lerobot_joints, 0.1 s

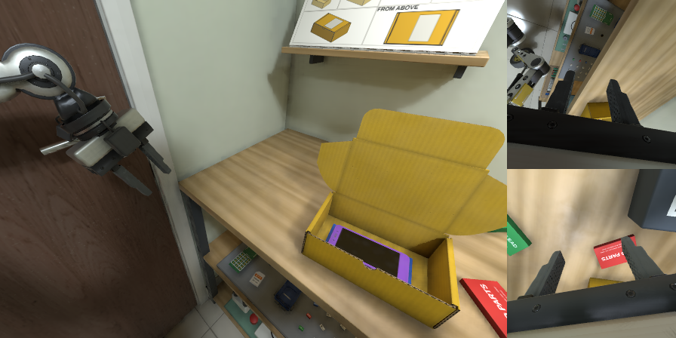R joints 91 98 -79 107 -86 102 -68, 307 -494 912, 0 1 -100, -98 22 1, 78. L joints 125 58 -116 108 -61 67 -78, 443 192 959, 15 -38 -91, 83 -46 33, 44. Torso joints 301. Base. Head 0 34. Camera 129 0 1193, 83 0 -56, 0 -100 0
{"right_j1.pos": 91.4, "right_j2.pos": 98.2, "right_j3.pos": -78.7, "right_j4.pos": 106.8, "right_j5.pos": -86.0, "right_j6.pos": 102.4, "right_j7.pos": -68.5, "right_grip.pos": 71, "left_j1.pos": 124.9, "left_j2.pos": 57.7, "left_j3.pos": -115.6, "left_j4.pos": 107.7, "left_j5.pos": -61.5, "left_j6.pos": 67.0, "left_j7.pos": -78.0, "left_grip.pos": 40, "t1.pos": 301.2, "forward.pos": 0.0, "left.pos": 0.0, "turn_left.pos": 0.0, "pan.pos": 0.0, "tilt.pos": 34.0}

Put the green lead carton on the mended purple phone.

{"right_j1.pos": 90.0, "right_j2.pos": 89.5, "right_j3.pos": -77.9, "right_j4.pos": 93.3, "right_j5.pos": -89.4, "right_j6.pos": 102.3, "right_j7.pos": -79.2, "right_grip.pos": 71, "left_j1.pos": 124.9, "left_j2.pos": 57.7, "left_j3.pos": -115.7, "left_j4.pos": 107.7, "left_j5.pos": -61.5, "left_j6.pos": 67.0, "left_j7.pos": -78.1, "left_grip.pos": 41, "t1.pos": 301.2, "forward.pos": 0.0, "left.pos": 0.0, "turn_left.pos": 0.0, "pan.pos": 0.0, "tilt.pos": 34.0}
